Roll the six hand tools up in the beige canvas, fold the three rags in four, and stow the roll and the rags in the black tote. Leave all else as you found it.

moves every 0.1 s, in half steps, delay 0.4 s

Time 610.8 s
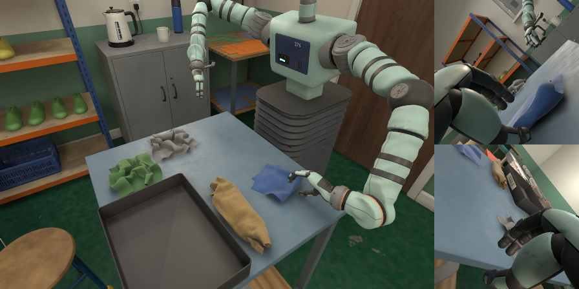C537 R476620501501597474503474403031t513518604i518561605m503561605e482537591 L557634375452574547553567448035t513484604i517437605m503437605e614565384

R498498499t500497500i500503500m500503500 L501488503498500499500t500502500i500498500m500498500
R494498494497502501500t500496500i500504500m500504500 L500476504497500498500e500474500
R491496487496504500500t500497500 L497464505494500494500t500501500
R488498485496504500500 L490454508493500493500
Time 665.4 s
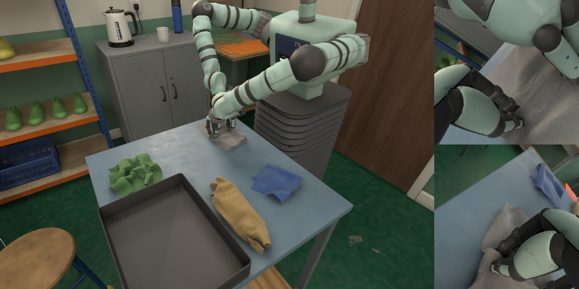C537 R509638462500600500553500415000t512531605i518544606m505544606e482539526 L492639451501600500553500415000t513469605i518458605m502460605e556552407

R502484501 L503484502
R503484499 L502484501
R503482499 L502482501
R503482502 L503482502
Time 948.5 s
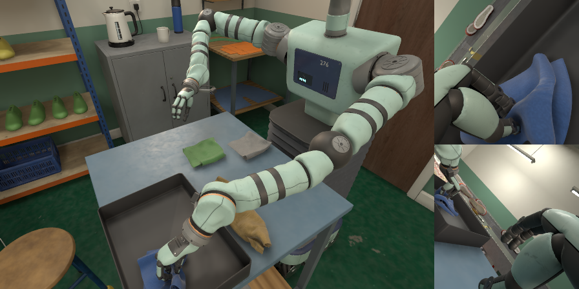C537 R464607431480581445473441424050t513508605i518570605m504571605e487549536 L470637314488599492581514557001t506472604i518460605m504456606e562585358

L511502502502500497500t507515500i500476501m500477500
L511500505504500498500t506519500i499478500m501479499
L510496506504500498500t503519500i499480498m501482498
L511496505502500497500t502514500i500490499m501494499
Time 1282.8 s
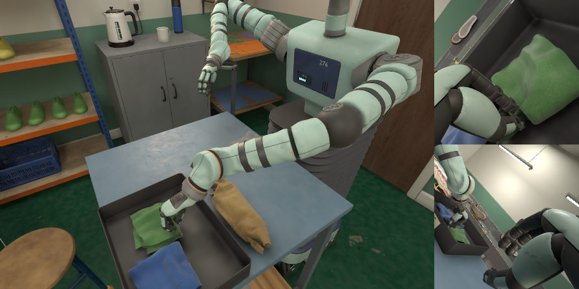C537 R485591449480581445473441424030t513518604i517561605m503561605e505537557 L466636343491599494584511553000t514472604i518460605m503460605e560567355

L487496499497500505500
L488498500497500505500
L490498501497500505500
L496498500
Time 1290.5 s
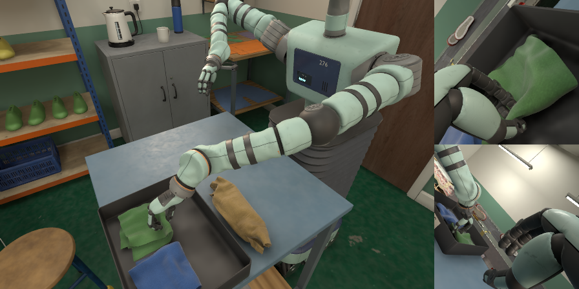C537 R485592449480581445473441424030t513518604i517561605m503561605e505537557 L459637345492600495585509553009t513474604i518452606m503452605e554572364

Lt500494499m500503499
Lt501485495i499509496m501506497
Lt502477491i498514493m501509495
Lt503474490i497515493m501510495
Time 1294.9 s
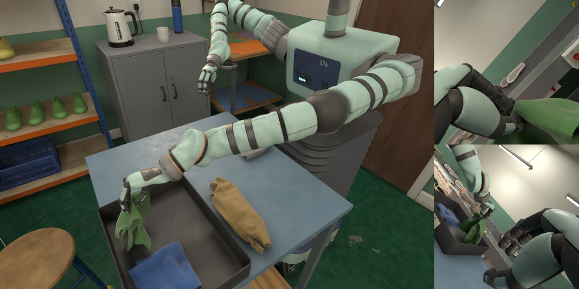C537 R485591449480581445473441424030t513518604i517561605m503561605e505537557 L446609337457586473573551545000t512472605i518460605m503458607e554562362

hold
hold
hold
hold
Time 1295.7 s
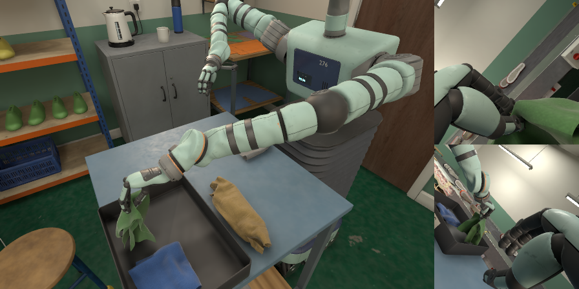C537 R485592449480581445473441424030t513518604i517561605m503561605e505537557 L446609337457586473573551545000t512472605i518460605m503458607e554562362

L510502504498500503500
L516508508497500505500
L520510510499500506500
L521512511499500506500
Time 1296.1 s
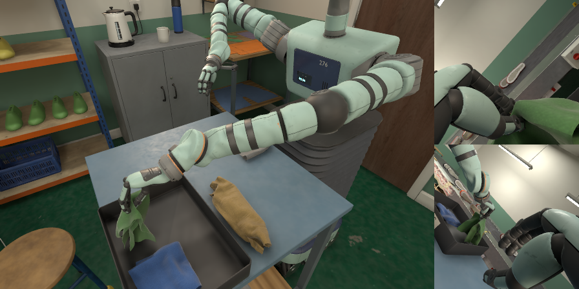C537 R485592449480581445473441424030t513518604i517561605m503561605e505537557 L446609337457586473573551545000t512472605i518460605m503458607e554562362

L521514511497500505500
L522516509
L521518508500500500500
L518518509502500497500e501504498
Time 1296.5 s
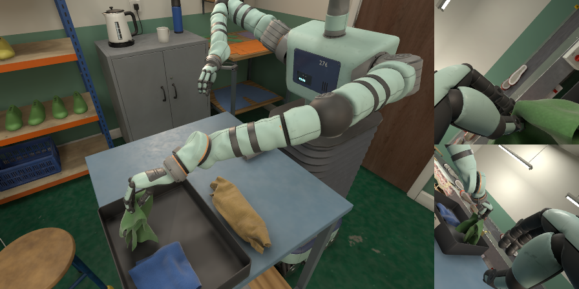C537 R485592449480581445473441424030t513518604i517561605m503561605e505537557 L448610338454584471571554544000t512472605i518460605m503458607e556563359

L518520509e500502500
L516518508502500497500
L516516505502500497500
L513512506
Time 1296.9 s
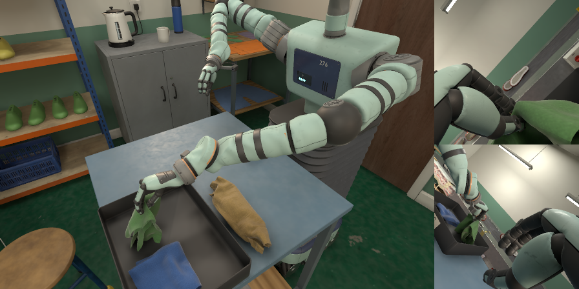C537 R485591449480581445473441424030t513518604i517561605m503561605e505537557 L452615340452583470570556543000t512472605i518460605m503458607e559566356

L508504503501500498500
hold
hold
hold
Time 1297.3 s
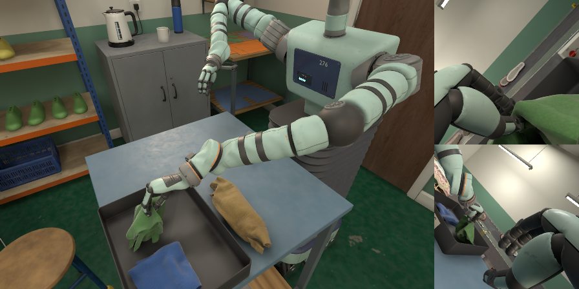C537 R485592449480581445473441424030t513518604i517561605m503561605e505537557 L455619342455584471572554545000t512472605i518460605m503458607e560566355

hold
hold
L502498501
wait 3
L504492500502500497500
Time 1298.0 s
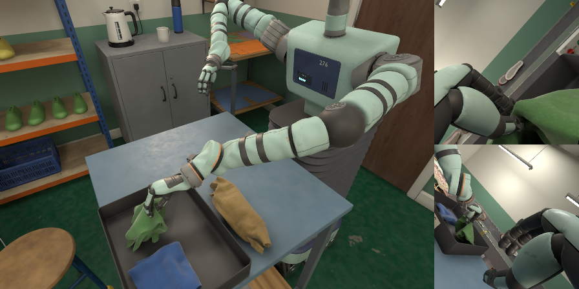C537 R485592449480581445473441424030t513518604i517561605m503561605e505537557 L456620342455585472572553545000t512472605i518460605m503458607e561566355

L504486500504500493500
L506482501506500490500
L506478501508500486500
L506476501510500485500
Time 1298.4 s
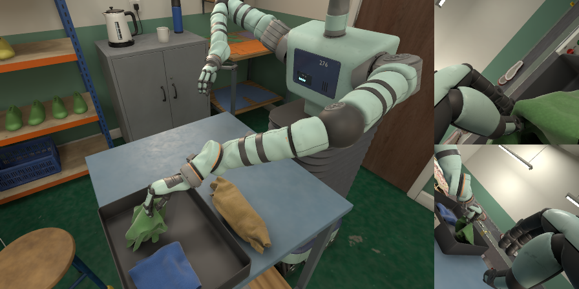C537 R485592449480581445473441424030t513518604i517561605m503561605e505537557 L456620342456585472572552545000t512472605i518460605m503458607e560566355

L506474501510500485500
L506476501508500486500
L506476501508500486500
L506478501510500485500
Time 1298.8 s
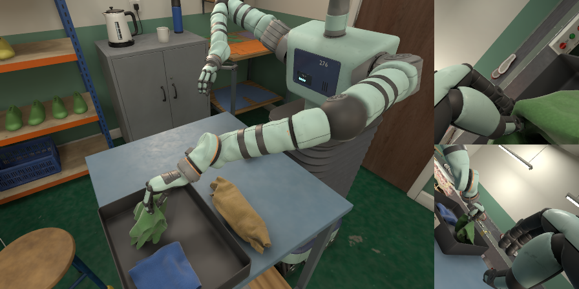C537 R485591449480581445473441424030t513518604i517561605m503561605e505537557 L456617343463590477577543547000t512472605i518460605m503458607e560562355

L508478503510500485500e489480514
L508482505508500486500
L510486506510500485500
L511490505510500485500
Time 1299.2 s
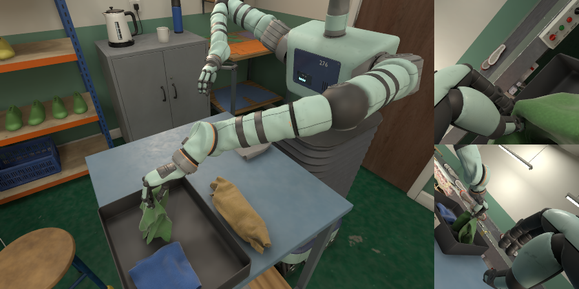C537 R485592449480581445473441424030t513518604i517561605m503561605e505537557 L457612343475596484581530550000t512472605i518460605m503458607e559555356

L511492505510500485500
L513494506511498486500
L513494506508500486500
L513494506508500486500
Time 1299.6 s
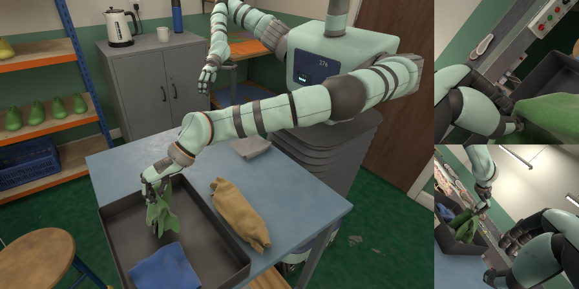C537 R485592449480581445473441424030t513518604i517561605m503561605e505537557 L459610345485598490584518552000t512472605i518460605m503458607e558552358

L513494506510500485500
L513494506510500485500
L513494506508500486500
L513494506508500486500
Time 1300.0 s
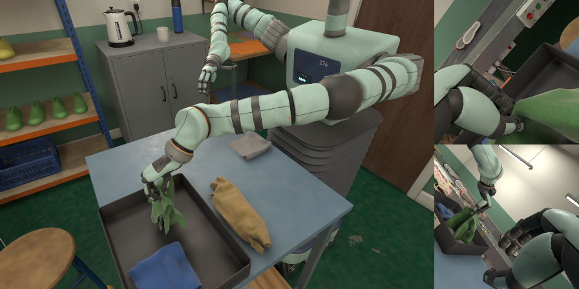C537 R485592449480581445473441424030t513518604i517561605m503561605e505537557 L461609346496600497585505553000t512472605i518461605m503459607e557552359

L513492506508500486500
L513492506508500486500
L515492507507500488500
L515490507507500488500
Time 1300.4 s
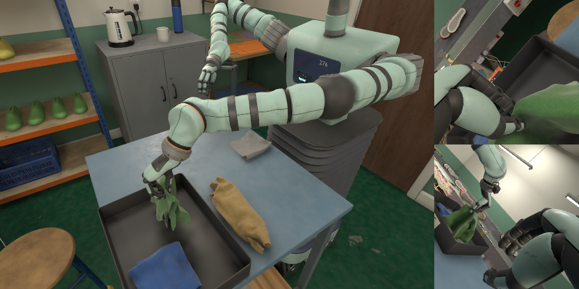C537 R485592449480581445473441424030t513518604i517561605m503561605e505537557 L463609347507600504585492553000t512472605i518461605m503459607e555554362

L513490506508500486500
L514492504508500486500
L517494506507500488500
L515496507504500493500e482510541
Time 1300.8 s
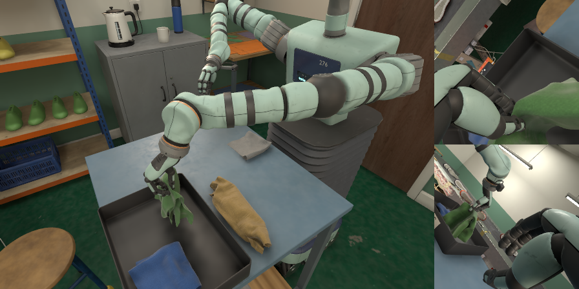C537 R485592449480581445473441424030t513518604i517561605m503561605e505537557 L466607349518598511583479551000t512472605i518461605m503459607e551555367

L512496503e488508523
hold
hold
hold
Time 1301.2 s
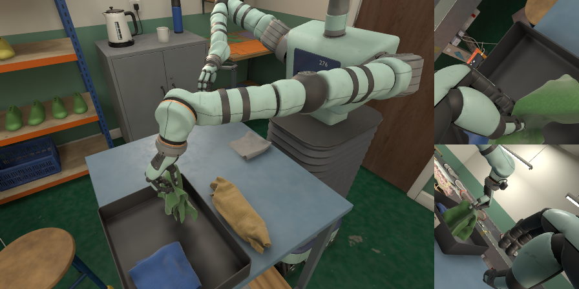C537 R485592449480581445473441424030t513518604i517561605m503561605e505537557 L468607350526595517581469550000t512472605i518461605m503459607e547557375

hold
hold
hold
hold
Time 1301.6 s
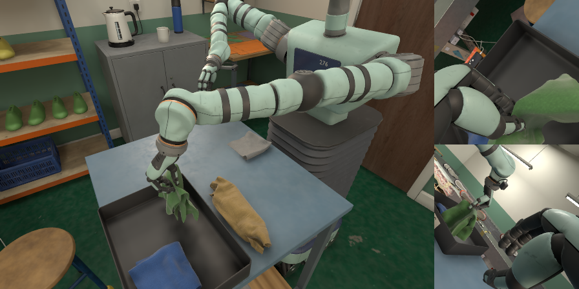C537 R485591449480581445473441424030t513518604i517561605m503561605e505536557 L468606350527595517581469550000t512472605i518461605m503459607e546558378

hold
hold
hold
hold
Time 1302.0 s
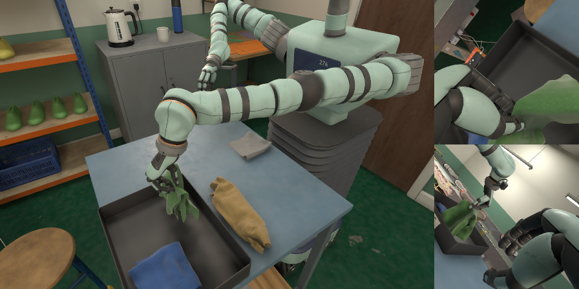C537 R485592449480581445473441424030t513518604i517561605m503561605e505536557 L468606350527595516581469550000t512472605i518461605m503459607e546558378

hold
hold
hold
hold
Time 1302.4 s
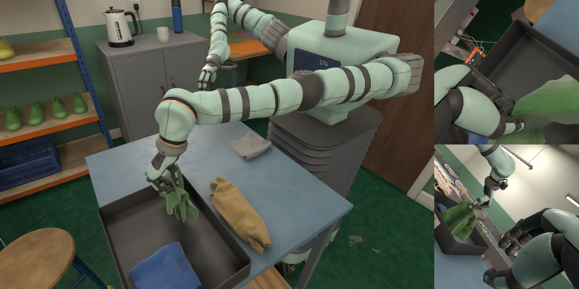C537 R485592449480581445473441424030t513518604i517561605m503561605e505536557 L468606350527595516581469550000t512472605i518461605m503459607e546558378

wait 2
L503496499498500503500e503500492
L498496496496500507500e506498483
L494498494494500510500
L490498489494500513500
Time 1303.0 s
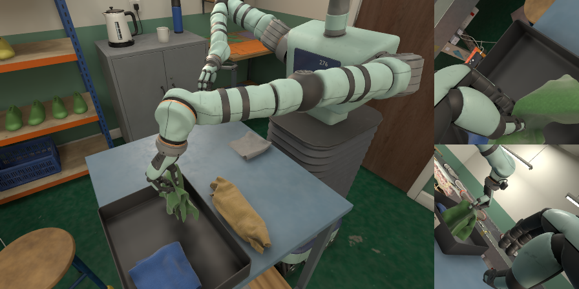C537 R485592449480581445473441424030t513518604i517561605m503561605e505536557 L468606350527595516581469550000t512472605i518461605m503459607e546558378

L489496488493500515500
L486496492490500515500
L486496489490500515500
L487498487492500514500
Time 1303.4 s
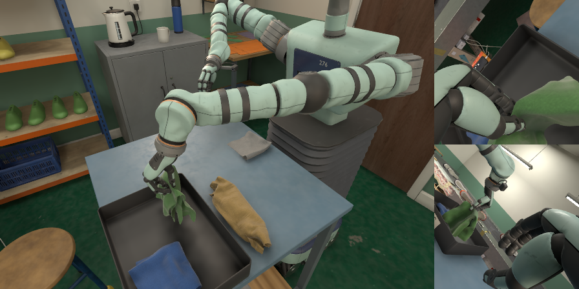C537 R485592449480581445473441424030t513518604i517561605m503561605e505537557 L466607349521597513582475551000t512472605i518461605m503459607e547557374

L486498489492500514500
L486498489490500515500
L486498489492500516500
L487498487493498515500
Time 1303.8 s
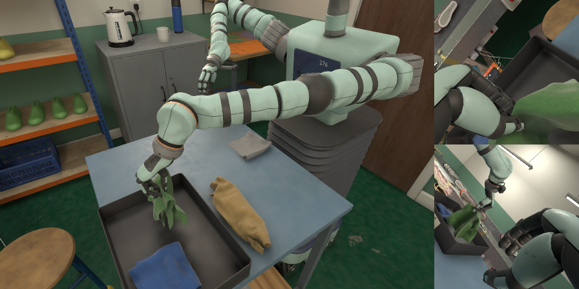C537 R485591449480581445473441424030t513518604i517561605m503561605e505537557 L460607346510599506584489552000t512472605i518461605m503459607e548557372

L486498489492500514500
L486498492492500514500
L491498492493500512500
L496498495495500508500
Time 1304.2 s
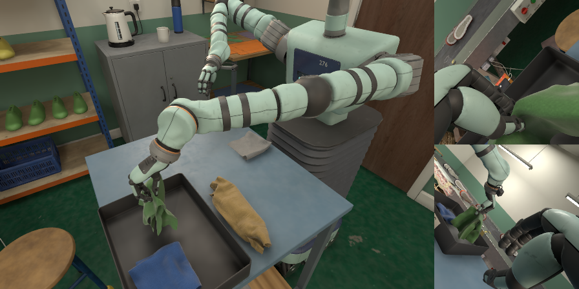C537 R485592449480581445473441424030t513518604i517561605m503561605e505537557 L456607343500600500585500553000t512472605i518461605m503459607e548558372

hold
L507496500499500502500
hold
hold
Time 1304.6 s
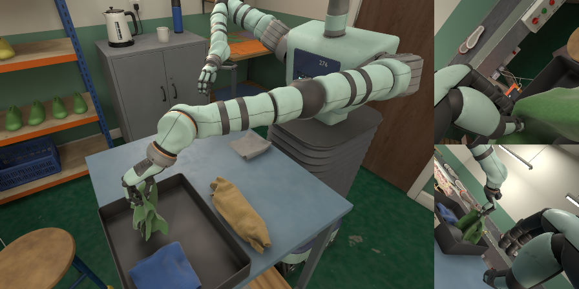C537 R485592449480581445473441424030t513518604i517561605m503561605e505537557 L452607340491599494585510552000t512472605i518460605m503459607e547561375

hold
hold
hold
hold
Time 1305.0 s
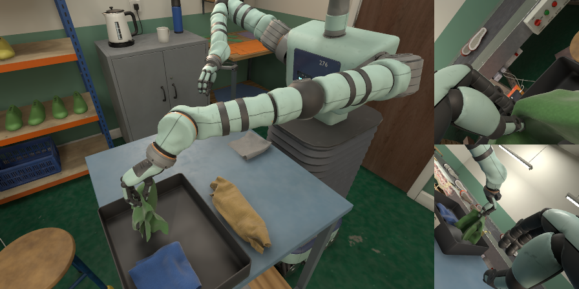C537 R485591449480581445473441424030t513518604i517561605m503561605e505537557 L451607340490599494584512552000t512472605i518460605m503459607e547562376

hold
hold
hold
hold
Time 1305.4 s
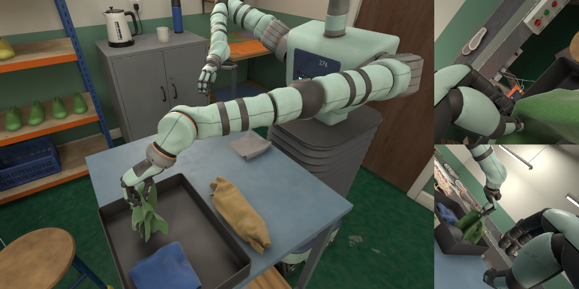C537 R485592449480581445473441424030t513518604i517561605m503561605e505537557 L451607340490599494584512552000t512472605i518460605m503459607e547562376

hold
hold
hold
hold
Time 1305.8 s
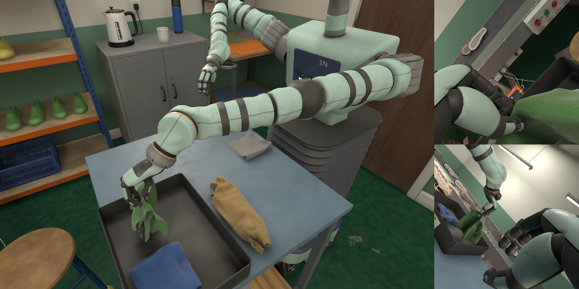C537 R485592449480581445473441424030t513518604i517561605m503561605e505537557 L451607340490599494584512553000t512472605i518460605m503459607e547562376

L512500496
L516506489
L517510487
L518510490501500498500
L517510499502500497500
L515510507503500495500
L512512515503500495500
